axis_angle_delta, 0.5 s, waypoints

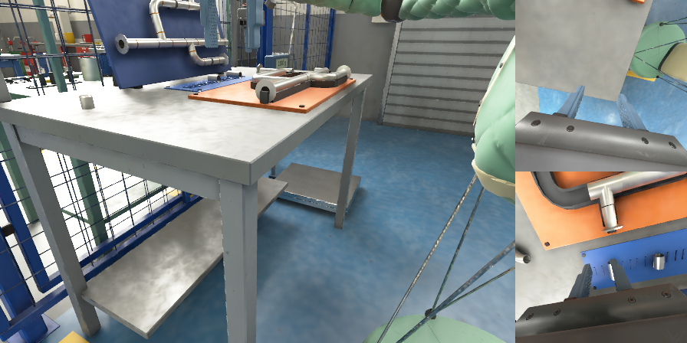R 873 -288 907, -1 0 -100, -17 99 0, 35. L 484 240 941, 0 0 -100, -99 -17 0, 60. Camera 182 568 943, 55 -72 -43, -79 -61 1

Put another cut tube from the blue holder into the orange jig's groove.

right position: 6.0 3.2 -4.8; rotation: 0.24 -0.97 -0.07 0.5
left position: 0.1 0.1 0.0; rotation: 0.26 -0.09 -0.96 0.5
